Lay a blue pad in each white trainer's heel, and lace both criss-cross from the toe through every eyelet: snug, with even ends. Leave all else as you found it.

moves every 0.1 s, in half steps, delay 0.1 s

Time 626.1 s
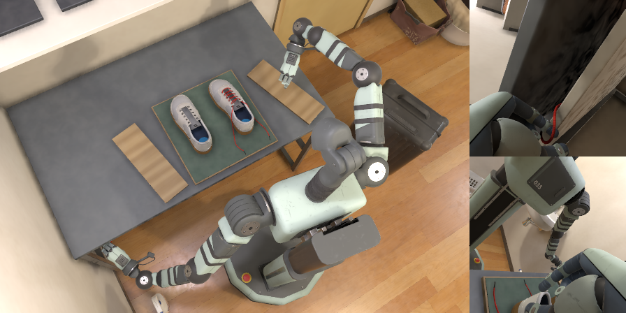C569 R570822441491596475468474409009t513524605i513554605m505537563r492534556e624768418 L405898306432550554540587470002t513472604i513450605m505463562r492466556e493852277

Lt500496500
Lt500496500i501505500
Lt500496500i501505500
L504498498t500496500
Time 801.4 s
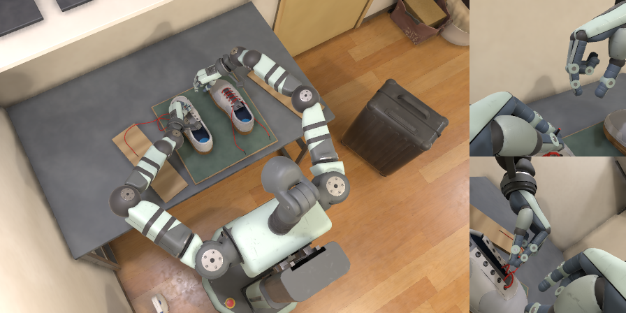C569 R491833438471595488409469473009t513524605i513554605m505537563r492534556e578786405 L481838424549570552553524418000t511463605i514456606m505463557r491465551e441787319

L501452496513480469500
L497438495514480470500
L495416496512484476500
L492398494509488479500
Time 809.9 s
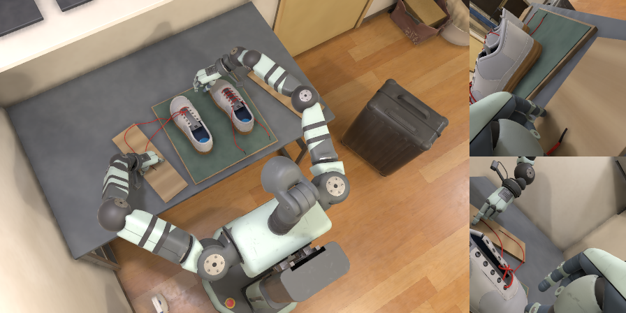C569 R491833438471595488409469473009t513524605i513554605m505537563r492534556e578786405 L447867374500600500421500439058t513508604i513412604m505463562r492466555e438775307

hold
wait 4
L500496500t500492501i500503501
L499492502500498500500t500489498i500506502
L495486506500496500500t500487493i500509499
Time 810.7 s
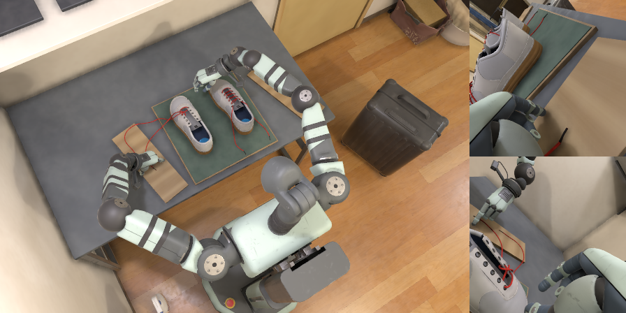C569 R491833438471595488409469473009t513524605i513554605m505537563r492534556e578786405 L447867374500600500421500439056t513506604i513413604m505463562r492466555e438775307

L491480508500494500500t500488489i500510494
L487472513502492501500t500489489i500510489
L482466516502490501500t501490493i500509488
L477464522500488500500t501490497i500509492
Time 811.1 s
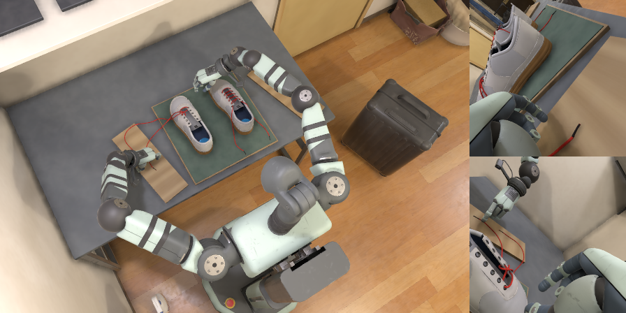C569 R491833438471595488409469473009t513524605i513554605m505537563r492534556e578786405 L444863377500600500424500435033t513491593i513427598m505463562r492466555e438774306

L472466524500486500500t501493499i501509496
L470476527500482500500t500495499i501510498
L469488529500482500500i501505499
L470504527500484500500t500500499i501505500
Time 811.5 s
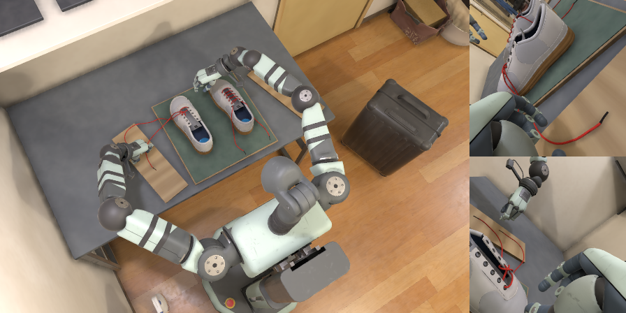C569 R491833438471595488409469473009t513524605i513554605m505537563r492534556e578786405 L438857382500600500431500427019t514482591i514439591m505463562r492466555e439773307

L472514524500484500500t500501500i500504500
L478518518502486501500t500499500
L483514514502490501500t500497500
L490508510t500499500
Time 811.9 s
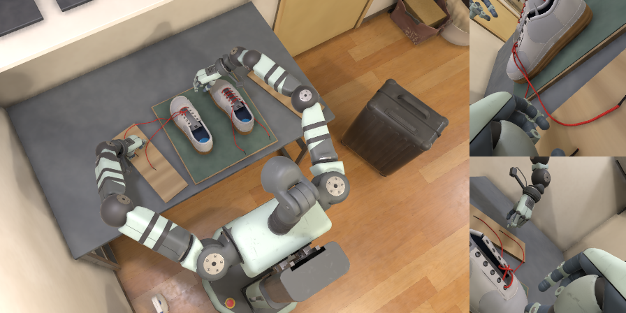C569 R491833438471595488409469473009t513524605i513554605m505537563r492534556e578786405 L433860387500600500439500421016t514481590i514443591m505463562r492466555e439777310

L496504505500496500500t500498499i500503499m500500499r500500499
L499500502t501500500i500500501m500501500r500500501
Li500501500
Lt501498501i500499501m500500501r500500501
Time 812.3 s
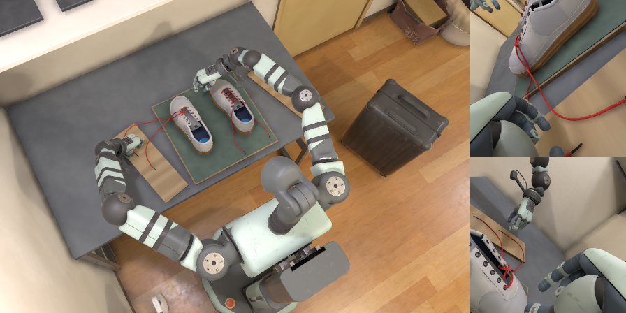C569 R491833438471595488409469473009t513524605i513554605m505537563r492534556e578786405 L431861389500600500441500419013t514480590i514444591m505463562r492466555e439779311

Li500499500
L503502497t500499500i500502500
L501514498499506502500t500496500
L498530499499512502500t500498499i500502499m500500499r500500499
L496542499500514500500t500499500i500501500m499500500
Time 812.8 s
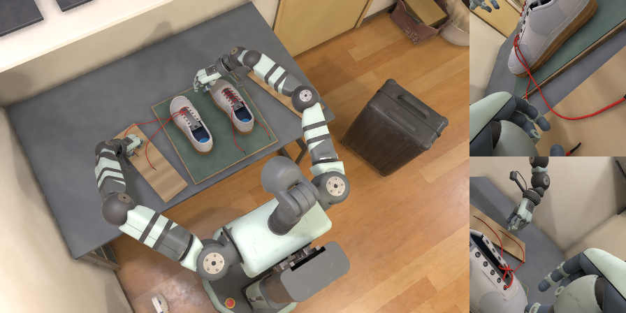C569 R491833438471595488409469473009t513524605i513554605m505537563r492534556e578786405 L431862388500600500440500420011t515478591i514445592m505463563r492466556e439780312

L496546499500512500500t500501500
L498538499500508500500t500499499i500503499m500500499r500500499
L501524498t500499500i500501500m501500500r500500501
Lt500499500i500501500
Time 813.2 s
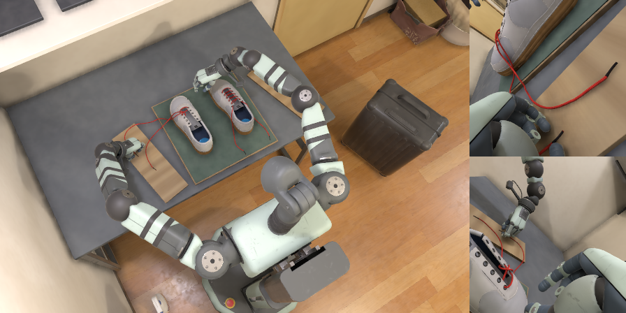C569 R491833438471595488409469473009t513524605i513554605m505537563r492534556e578786405 L430871389500600499434500425009t514476590i515446591m505463562r492466555e440787316

L501506496t500497499i500502500m500500499r500500499
Li500503500m500500497r500500497
Lt500497499
Lt500497500i500503500m500500497r500500498
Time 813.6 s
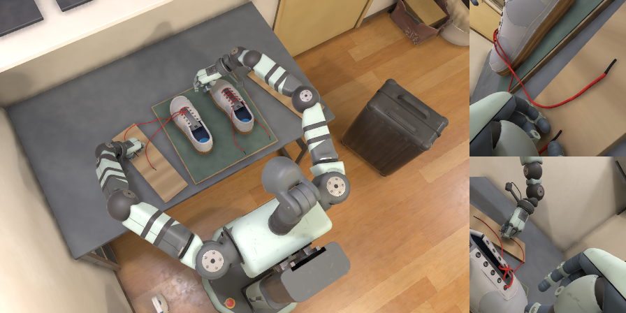C569 R491833438471595488409469473009t513524605i513554605m505537563r492534556e578786405 L430872389500600500433500426006t515474589i515448590m505463561r492466554e440788316

Lt501496499i501504499m500500497r500500498
L499504494i501504499r500500498
Lt501497499i501505499m500500497r500500498
Lt500497500r500500498
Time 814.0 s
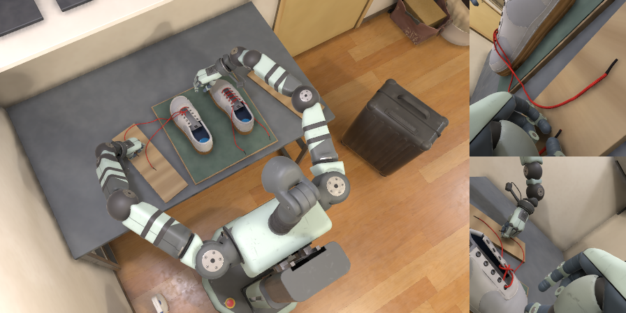C569 R491833438471595488409469473009t513524605i513554605m505537563r492534556e578786405 L430872389500600500433500426000t515470588i516451589m506463557r492466551e440788317

Li500504500m500500498r500500498
Lt500497500m500500498r500499498
Lt500496499i500504500m500499498r500499498
L501500496t500496498i500505499
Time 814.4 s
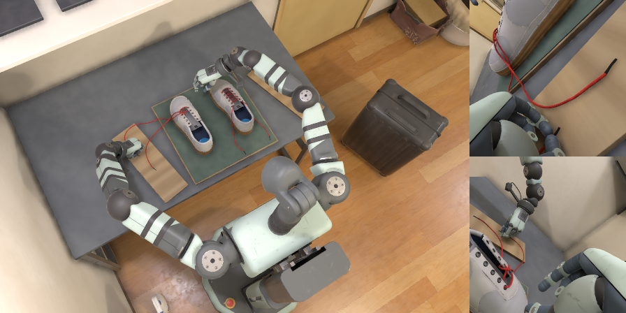C569 R491833438471595488409469473009t513524605i513554605m505537563r492534556e578786405 L430872389500600500433500426000t515468588i516454589m506463554r492466549e440788317

Lt500496499i501505499r500499499
Lr500499499
Lt500495498i501505498r500499499
Li501506498
hold
Lt500494497
L499500494
R504496498497502500500 L499492494i500506497
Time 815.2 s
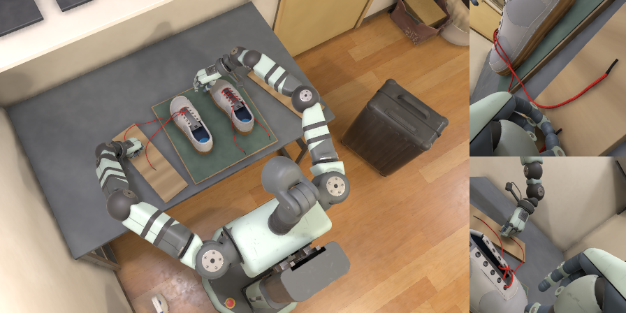C569 R491833438471595488409469473009t513524605i513554605m505537563r492534556e578786405 L430871389500600500433500425000t516466589i517456590m506462553r491464547e440788316

R505490497495504503500 L500480497501498498500
R508482496489508507500 L501458508502494494500
R511476496482512509500 L501440521503488487500
R515472497478514511500 L499426533505482478500
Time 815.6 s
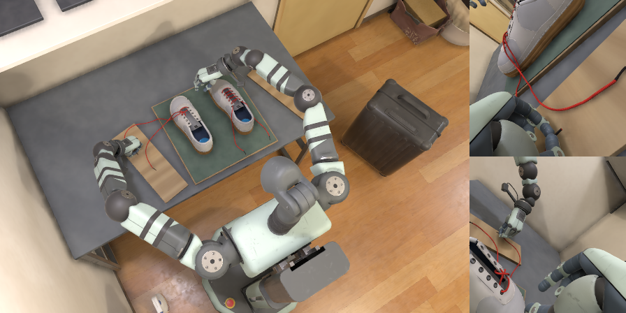C569 R492831438469594485409466477009t513524605i513554605m505537563r492534556e581787406 L430868389502600500435502424000t515466590i516456591m506462553r491464547e439786315

R515470497477514512500 L495420540506478471500i501506497
R515468497477516512500 L494418539506476468500
R515468497477516512500 L496424536506474471500
R515468497477516512500e529528506 L497430532506474471500t500493496
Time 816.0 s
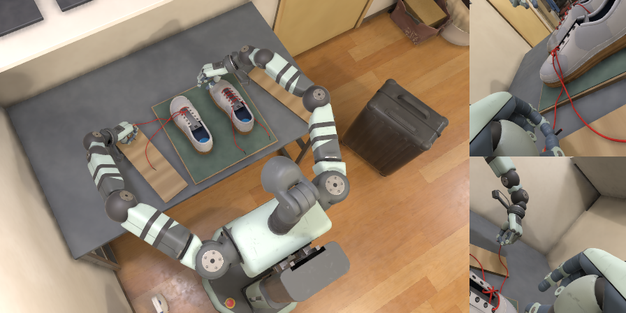C569 R494824438458587473411455495009t513524605i513554605m505537563r492534556e589790407 L429850398523597506450517415000t515466590i516456591m506462553r491464547e439787315

R515468497477516512500 L497434529506474471500i501507496
R515468497477516512500 L498438527507474469500
R514468496477516512500 L500442526509474471500t500493496
R514468496476516514500 L499444523507474472500i498506497
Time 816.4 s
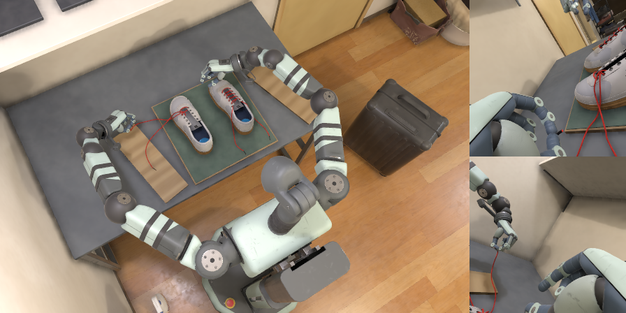C569 R497817437447577465415448514009t513524605i513554605m505537563r492534556e596795408 L429836405541590515471529408000t517467590i520457591m506462553r491464547e439788314

R514468496476516514500 L501442521506476471500t499492496i497505497
R514468496477516512500 L503442521506476471500
R511468496477516512500 L508442522507474472500
R509468495477516512500 L512442520507474472500i498507496
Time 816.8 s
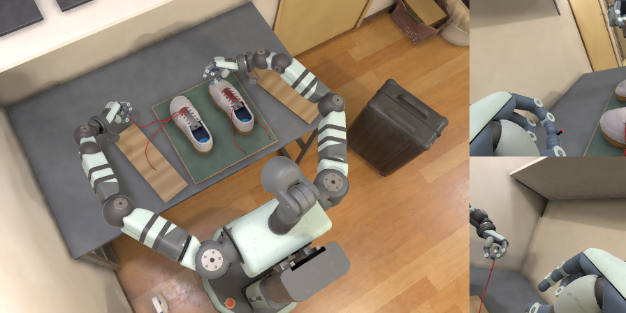C569 R499811437437567460422445530009t513524605i513554605m505537563r492534556e604800407 L429826410553581525492535407000t516467590i519457591m506462553r491464547e437789312

R508466494476516514500 L516440518507474469500
R506466492476516514500 L522438518507474469500t500492496e491508482
R505468494477516512500 L526438516506476471500t500491495
R502466494477516512500 L531438515507476469500
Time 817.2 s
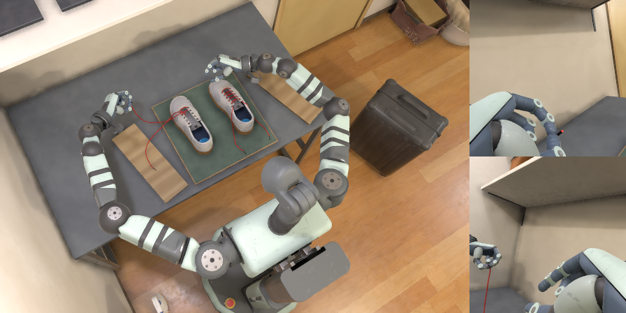C569 R500803436426552457433445550009t513524605i513554605m505537563r492534556e610805406 L433811415564565541520538410000t516467591i519457592m506462553r491464547e435788307

R501466493477516512500 L536436517509476471500
R499466492477516512500 L543434514507476469500
R498466490477516512500 L547432513507476469500
R496464489476516514500 L552430512507476469500
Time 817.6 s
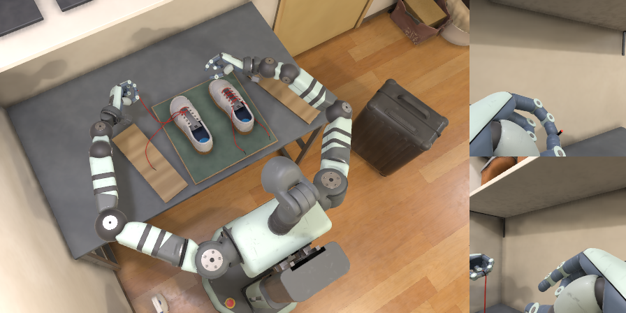C569 R499796435417538459444450566009t513524605i513554605m505537563r492534556e613808405 L441798419568548555543535416000t516467591i519457592m506462553r491464547e433788302

R495464488477516512500 L554432511507476469500
R492464488477516512500 L555432512507476469500
R490464490477516512500 L555434512507478469500
R486464489477516512500e493496502 L556432510509478471500
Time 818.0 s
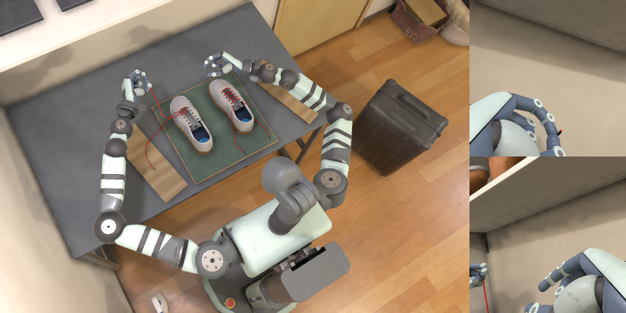C569 R498788433410524464457458580009t513524605i513554605m505537563r492534556e614810404 L452783422567530568563526427000t516467591i519457592m506462553r491464547e433786300

R485464487477516512500e491486505 L556432510509476471500e510486526
R484462484477516512500e485488506 L558430512507476469500e515482536
R482464485477516512500 L556432510507478469500e519476539
R482462485477516512500 L555430512506478471500e526468544
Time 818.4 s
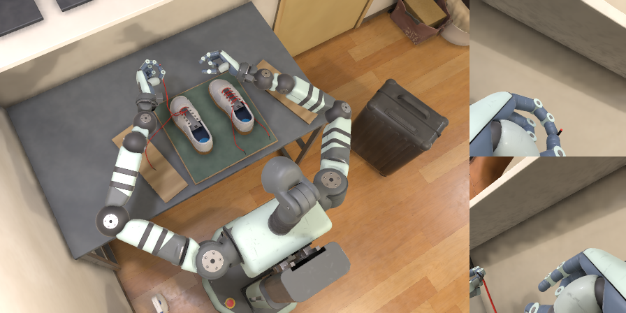C569 R495781431405512470468468589009t513524605i513554605m505537563r492534556e612809405 L462771424561515578577515438000t516467591i519457592m506462553r491464547e435783304

R479462485477516512500 L554432511507478472500
R480462483477516512500 L542436506505484481500
R480462483477516512500e461484507 L527448502503492490500
R479460485477516512500e465472508 L513458500501496496500
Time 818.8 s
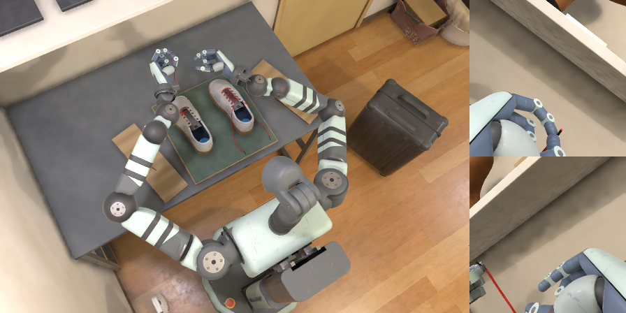C569 R490773429402497482483483597009t513524605i513554605m505537563r492534556e606808406 L473755427550501586586501450000t516467591i519457592m506462553r491464547e441776313

R477462484477516512500 L507468498
R472466484481514510500 L504482498
R467472486484512507500
R469480493 L500504497
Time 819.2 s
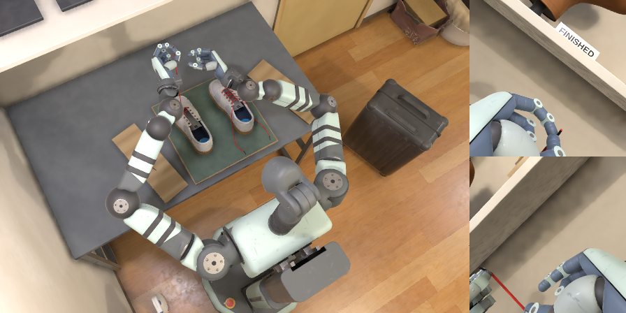C569 R484765427401487493494497600009t513524605i513554605m505537563r492534556e598803408 L474750427549500587587500451000t516467591i519457592m506462553r491464547e443772315

R475490495 L500512497
hold
R497498497
hold
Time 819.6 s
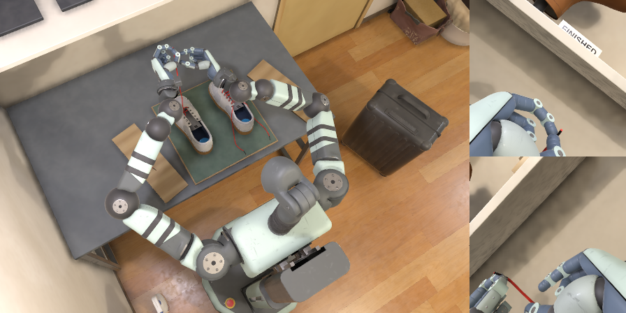C569 R480763426401486496496500600009t513524605i513554605m505537563r492534556e591801408 L474752427549500587587500451000t516467591i519457592m506462553r491464547e443773314

L503500497
hold
hold
hold
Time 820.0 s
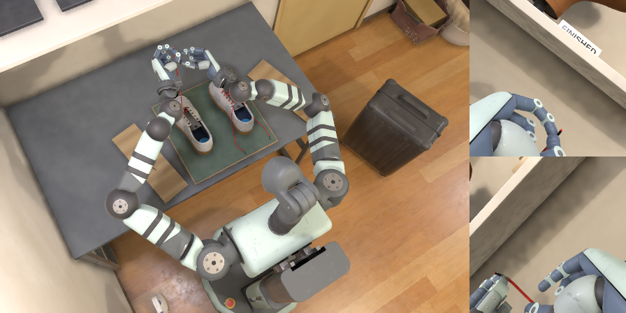C569 R480763426401486496496500600009t513524605i513554605m505537563r492534556e591801408 L474752427549500587587500451000t516467591i519457592m506462553r491464547e443773314

hold
hold
hold
hold
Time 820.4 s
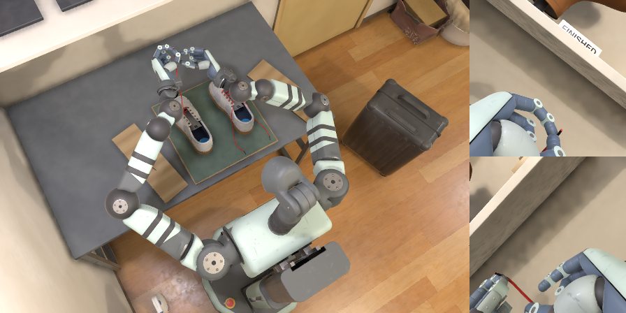C569 R480763426401486496496500600009t513524605i513554605m505537563r492534556e591801408 L474752427549500587587500451000t516467591i519457592m506462553r491464547e443773314

hold
hold
hold
hold
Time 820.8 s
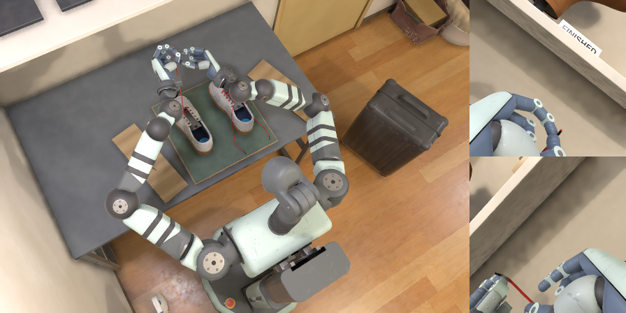C569 R480763426401486496496500600009t513524605i513554605m505537563r492534556e591801408 L474752427549500587587500451000t516467591i519457592m506462553r491464547e443773314

hold
hold
hold
hold
R487500500
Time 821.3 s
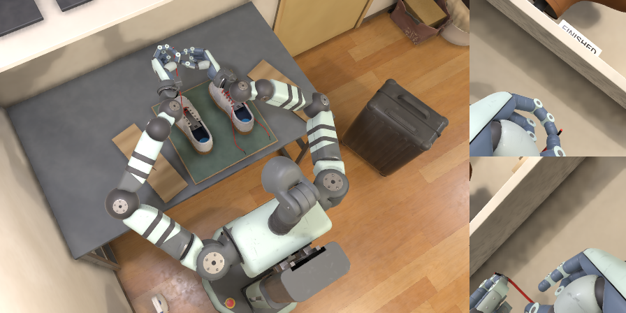C569 R480763426401486496496500600009t513524605i513554605m505537563r492534556e591801408 L474752427549500587587500451000t516467591i519457592m506462553r491464547e443773314

R470502501
R460500501
R463496498
R477496497
